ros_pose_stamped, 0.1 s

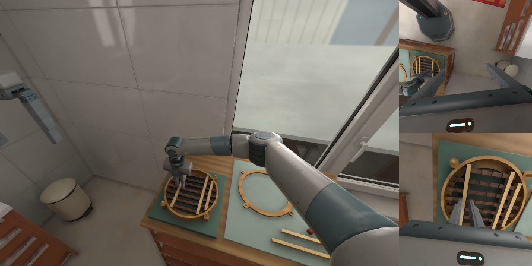R 603 63 77, 0 -1 -100, -33 -94 1, 21. L 475 427 499, 0 0 -100, 0 100 0, 128. Base. Camera 144 -2 741, 80 -6 -59, -7 -100 0
right_pose: {position: {x: 0.6026, y: 0.0633, z: 0.0766}, orientation: {x: 0.986, y: -0.168, z: -0.001, w: 0.003}}
right_gripper: {position: 0.0210}
left_pose: {position: {x: 0.4748, y: 0.4266, z: 0.4989}, orientation: {x: 0.000, y: -1.000, z: 0.000, w: 0.001}}
left_gripper: {position: 0.1280}
base: {forward: 0.0000, left: 0.0000, turn_left: 0.000}

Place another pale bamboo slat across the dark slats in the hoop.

right_pose: {position: {x: 0.5734, y: 0.0130, z: 0.0872}, orientation: {x: 0.991, y: -0.131, z: -0.001, w: 0.004}}
left_pose: {position: {x: 0.4745, y: 0.4262, z: 0.4991}, orientation: {x: 0.000, y: -1.000, z: 0.000, w: 0.001}}
base: {forward: -0.0002, left: -0.0001, turn_left: 0.000}
